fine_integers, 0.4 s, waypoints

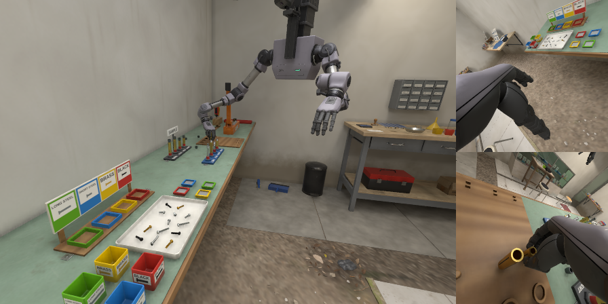R 361 -473 32, 0 0 -100, 17 99 0, 16, tips 15 30 124, 22 61 125, 5 63 125, -11 40 66, -27 38 60. L 592 425 283, 0 0 -100, -100 0 0, 96, tips 15 12 123, 26 -105 124, 5 -106 125, -16 -106 122, -40 -102 103. Base. Camera 1518 722 464, -71 -63 -31, -66 75 2
36118,-47323,3205,2696,31287,-62,1650,1477,3043,12443,2172,6133,12523,500,6252,12535,-1129,3984,6575,-2704,3761,5950,59250,42474,28261,-22212,22210,3,9600,1502,1199,12308,2592,-10543,12443,500,-10619,12530,-1612,-10634,12168,-3972,-10202,10318,0,0,0

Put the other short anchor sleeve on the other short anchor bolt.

36059,-47411,2856,2687,31280,-116,0,1576,3979,12152,2171,5680,12341,500,5754,12345,-1129,4034,6325,-2704,3761,5750,59252,42458,28258,-22216,22215,-4,9600,1500,1195,12310,2592,-10540,12445,500,-10616,12531,-1612,-10633,12168,-3972,-10201,10319,5,4,-1
